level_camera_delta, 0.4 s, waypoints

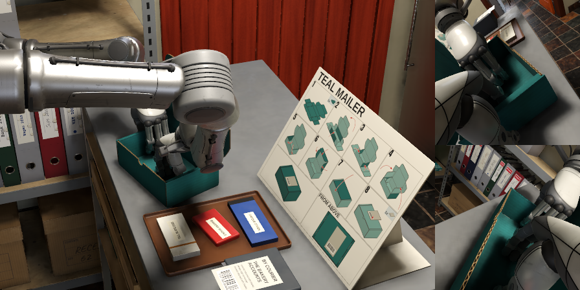R -111 986 1346, 0 100 1, -52 -1 85, 48, tips 13 19 134, 25 83 136, 7 83 135, -11 83 132. L -177 976 1477, 0 100 4, -55 -3 83, 21, tips 16 -32 134, 25 -69 135, 7 -70 135, -11 -70 131. Base. Camera 1864, 0 55 83, 100 0 0

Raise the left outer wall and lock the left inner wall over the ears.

R499509497499500500504t499497501i500502501m500501500r500500500 L491431496499500500522t498512500i500489500m500489500r500489500 B500500500
